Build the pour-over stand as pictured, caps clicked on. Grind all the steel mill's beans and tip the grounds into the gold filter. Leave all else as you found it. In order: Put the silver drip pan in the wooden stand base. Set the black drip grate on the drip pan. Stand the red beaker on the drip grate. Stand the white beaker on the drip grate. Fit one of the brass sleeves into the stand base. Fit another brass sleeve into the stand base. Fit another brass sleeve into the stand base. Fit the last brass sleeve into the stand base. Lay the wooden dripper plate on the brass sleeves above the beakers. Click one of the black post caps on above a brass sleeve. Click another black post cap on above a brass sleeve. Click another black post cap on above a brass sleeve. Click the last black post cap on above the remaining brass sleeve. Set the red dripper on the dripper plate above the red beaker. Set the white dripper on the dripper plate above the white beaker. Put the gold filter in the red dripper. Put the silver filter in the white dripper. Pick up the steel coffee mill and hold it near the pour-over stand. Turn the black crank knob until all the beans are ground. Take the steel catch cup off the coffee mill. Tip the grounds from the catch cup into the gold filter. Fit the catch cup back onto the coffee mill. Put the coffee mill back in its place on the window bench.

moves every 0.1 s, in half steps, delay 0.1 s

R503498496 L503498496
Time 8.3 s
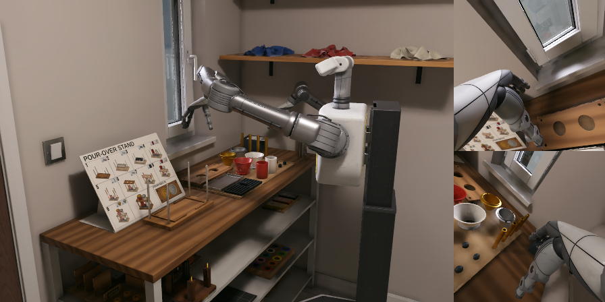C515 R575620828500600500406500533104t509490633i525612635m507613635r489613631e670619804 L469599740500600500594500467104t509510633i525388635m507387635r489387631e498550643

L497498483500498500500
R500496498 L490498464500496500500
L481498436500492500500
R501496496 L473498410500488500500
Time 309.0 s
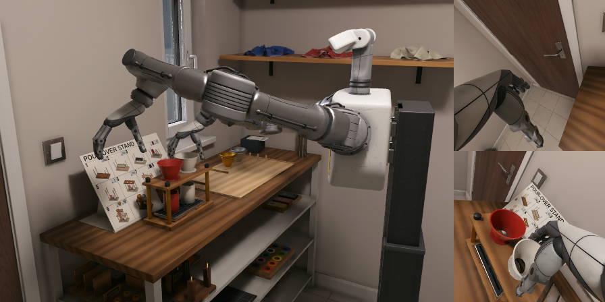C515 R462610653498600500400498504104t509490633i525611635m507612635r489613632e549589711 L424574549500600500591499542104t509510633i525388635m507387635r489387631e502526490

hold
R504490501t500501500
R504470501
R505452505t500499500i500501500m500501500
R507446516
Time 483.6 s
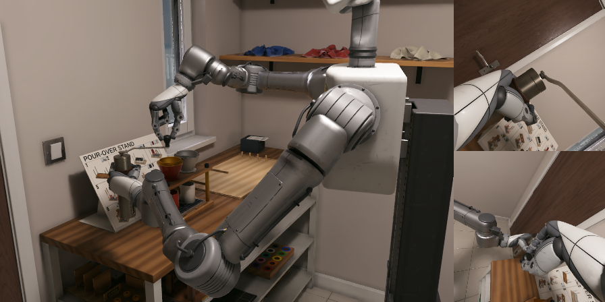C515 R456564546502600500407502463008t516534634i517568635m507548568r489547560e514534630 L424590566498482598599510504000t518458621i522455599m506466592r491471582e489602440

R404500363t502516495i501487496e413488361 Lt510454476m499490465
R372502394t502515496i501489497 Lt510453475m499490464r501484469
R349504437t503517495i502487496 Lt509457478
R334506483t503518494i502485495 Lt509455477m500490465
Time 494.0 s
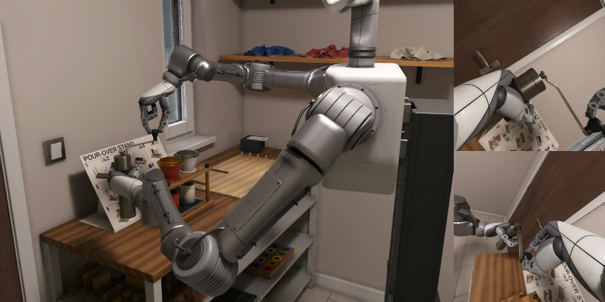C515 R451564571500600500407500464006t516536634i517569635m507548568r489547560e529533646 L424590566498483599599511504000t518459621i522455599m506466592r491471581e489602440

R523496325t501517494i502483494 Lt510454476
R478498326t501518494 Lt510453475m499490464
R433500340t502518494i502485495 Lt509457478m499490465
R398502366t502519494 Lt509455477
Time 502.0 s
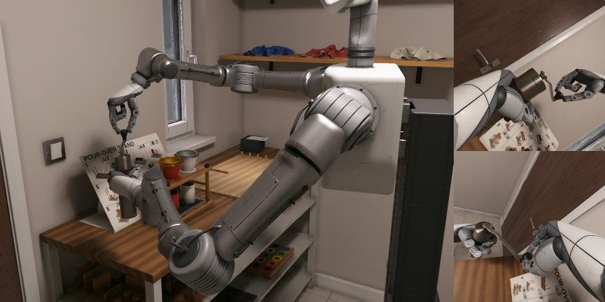C515 R428565585500600500407500463006t516537633i516570635m507548568r489547560e527533644 L424590567498484599599510503000t518459621i522455599m506466592r491471581e488600439

R646494400t501515495 Lt510454476
R610496363t501515495i503481494 Lt510453475m499490465
R573496338t501515495 Lt509457478
R527498324t501517494i502483494 Lt509455477
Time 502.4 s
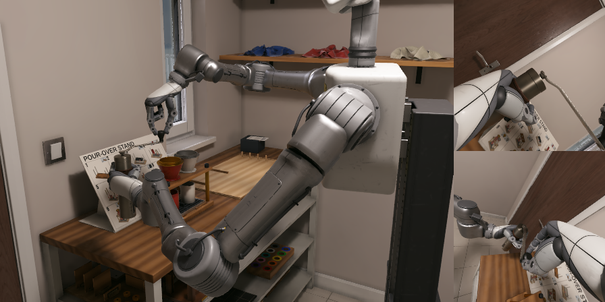C515 R454564564501600500407501464007t516535634i517568635m507548568r489547560e525533642 L424590566498483599599511504000t518459621i522455599m506466592r491471581e490602440

R485498323t501518494i502485495 Lt510454476
R437500339t501519494e396490362 Lt510453475i499498457
R400502363t501519494e415488361 Lt509457478m500490464
R367504399t501517494i501489496 Lt509456477m500490465
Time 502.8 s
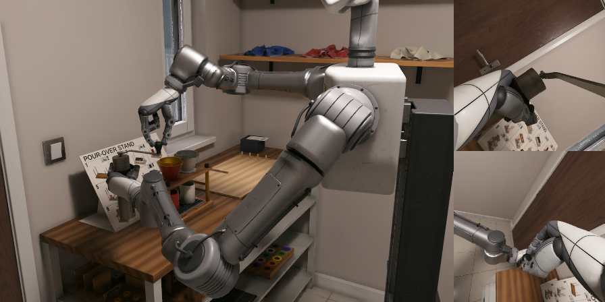C515 R450564533503600500407503463007t516534634i518566635m507548568r489547560e509532622 L423590566498482598599510503000t518459621i522455600m506466592r491471581e489602440

R346506440t501519494i501487496 Lt510454476
R337508491t502520493 Lt510454475
R338508534t502519494i502485495 Lt509457479
R356508578t501518494 Lt509456478
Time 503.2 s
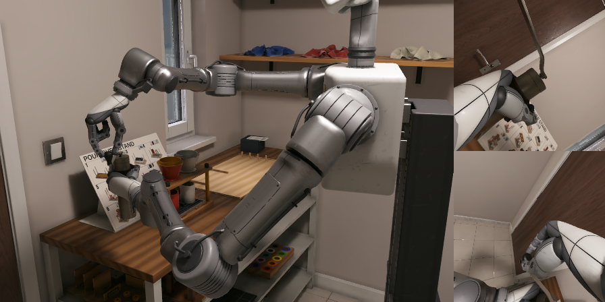C515 R419565518505600500407504463007t516535634i517568635m507548568r489547560e497530596 L424590566498482598600509503000t518458621i522455599m506466592r491471581e489602440

R379506609t501518494 Lt510455477
R412506639t501518494 Lt510453475m499490464
R445504663t501518494 Lt509457478m499490465
R489504675t501517494e512500571 Lt509455477
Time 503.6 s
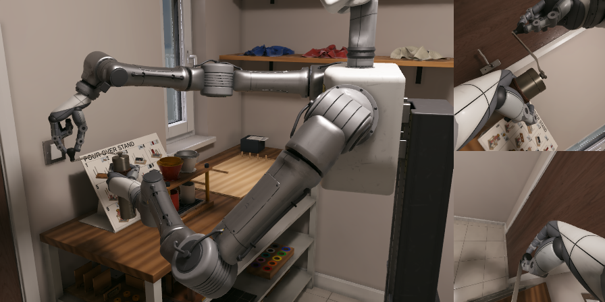C515 R391567542504600500407503463007t516535634i517568635m507548568r489547560e495528585 L424590566498482598600508504000t518459621i522455599m506466592r491472581e489602440

R529502678t501517494 Lt510454476
R575498663t501518494 Lt510453475
R609494639t501518494 Lt509457478
R642494602t501518494 Lt509455477m500490465
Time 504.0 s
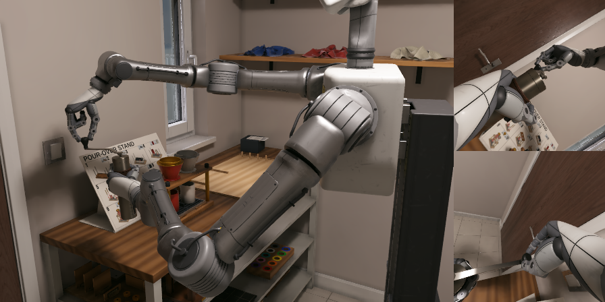C515 R395567572502600500407502463007t516535634i517568635m507548568r489547560e502530609 L424591566498483599600507503000t518459621i522455600m506466592r491472581e487600439

R665492564t501518494e608514649 Lt510454476
R676492517t501517495i502483495e607504620 Lt510453475
R675492474t501515495 Lt509457478
R659492427t501515495 Lt509455477
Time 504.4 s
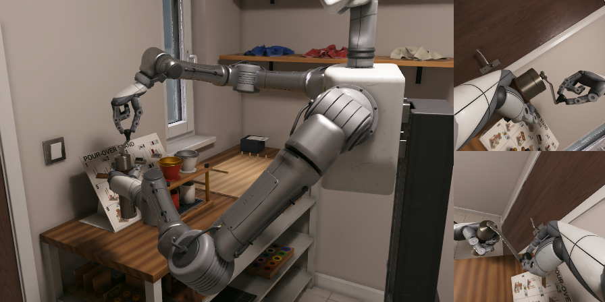C515 R431565585500600500407500463006t516537633i516570635m507548568r489547560e528533645 L425590567498484599599510503000t518459621i522455600m506466592r491472581e488600439

R638494388t501515495i503482494 Lt510454476
R599496355t501515495i503481494 Lt510453475
R560498332t501515495 Lt509457478
R513498324t501516494i503483494 Lt509455477
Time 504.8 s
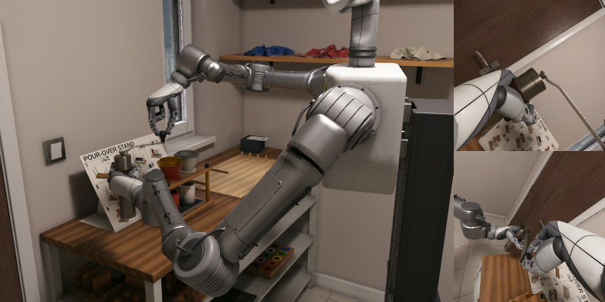C515 R455564562501600500407501464006t516536634i516568635m507548568r489547560e524534641 L424590566498483599599511504000t518459621i522455599m506466592r491471581e490602440

R470498324t501518494e391488371 Lt510454476
R426500345t501519494i502487496 Lt510453475m500490464
R391502371t502519494 Lt509457478m500490465
R361504412t502519494 Lt509455477
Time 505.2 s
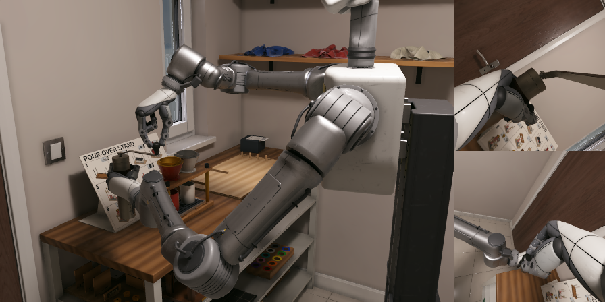C515 R448564531503600500407503463007t516533634i517566634m507548568r489547560e507531620 L423590566498482598599510503000t518459621i522455600m506466592r491472581e489602440

R340506453t502520494 Lt510454476
R335508503t501519493i502486495 Lt510453475
R339510549t501519494 Lt509457478m499490465
R362508589t501518494 Lt509455477m499490464
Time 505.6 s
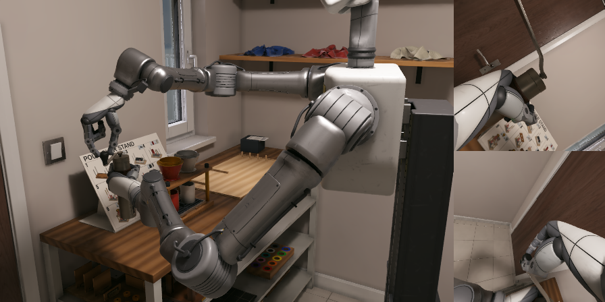C515 R412565520505600500407504463006t516535634i517567635m507548568r489547560e496529589 L424590566498482598600509503000t518459621i522455599m506466592r491472581e489602440

R387506620t501518494 Lt510454476m499490465
R422506645t501517494 Lt510453475
R458504667t501517494e504494523 Lt509457478
R501502677t501518494e518506593 Lt509455477
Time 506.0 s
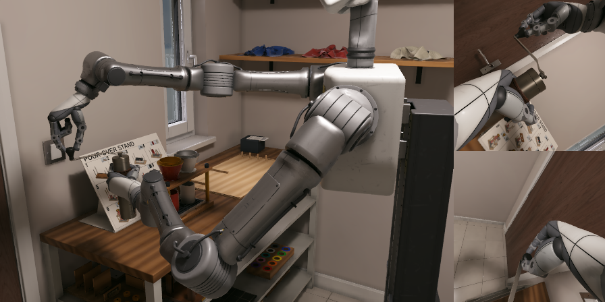C515 R391567540504600500407503463006t516535634i517568635m507548568r489547560e495528583 L424590566498482598600508504000t518459621i522455600m506466592r491472581e489602440

R546500679t501517494e540518653 Lt510454476
R588500658t501518494e564526680 Lt510453475
R624496627t501517494 Lt509457478m500490465
R635494587t501517494 Lt509455477
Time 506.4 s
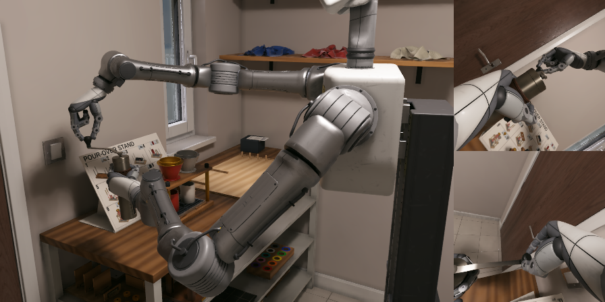C515 R400567577502600500407501463006t516536633i517568635m507548568r489547560e508531622 L424591567498484599600508503000t518459621i522455600m506466592r491472581e487600439

R624494544t501517495i503484495 Lt510454476
R591496514t501516495 Lt510453475
R546500502t501515495 Lt509457478
Rt501515495 Lt509455477
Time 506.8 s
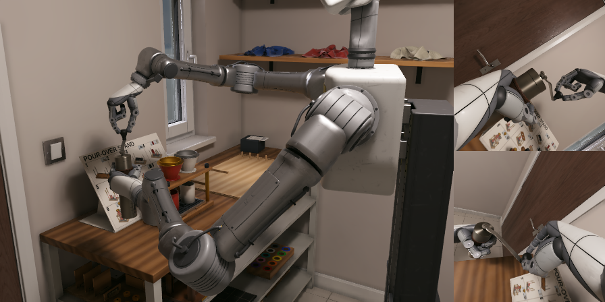C515 R422566585501600500407500463006t516537633i517569635m507548568r489547560e520533638 L425590566498484599599510503000t518459621i522455600m506466592r491472581e488601439

Rt501515495 Lt510454476
Rt501515495 Lt510453475
Rt501515495 Lt509457478
Rt501515495 Lt509455477
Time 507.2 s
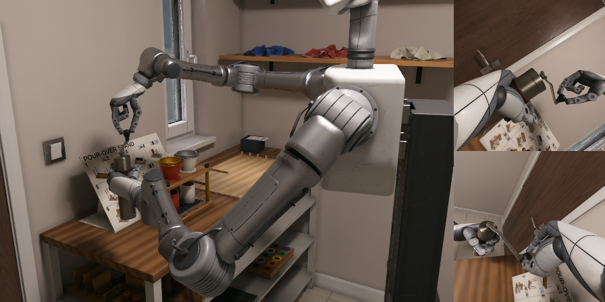C515 R421566585502600499407502463006t516537633i517569635m507548568r489547560e520533638 L424591566498484599599510504000t518459621i522455600m506466592r491472581e488601439

Rt501515495 Lt510454476
Rt501515495 Lt510453475
Rt501515495 Lt509457478
R514502500t501515495 Lt509455477
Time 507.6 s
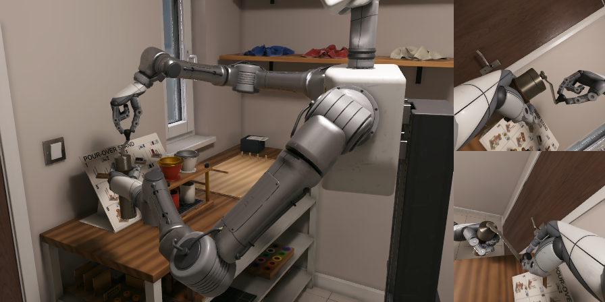C515 R422566585502600499407502463006t516537633i517569635m507548568r489547560e520533638 L424590566498484599599510504000t518459621i522455600m506466592r491472581e488601439

R549498500t501515495 Lt510454476
R589496491t501515495 Lt510453475
R628492464t501515495e556498551 Lt509457478e503502509
R645492428t501515495 Lt509455477
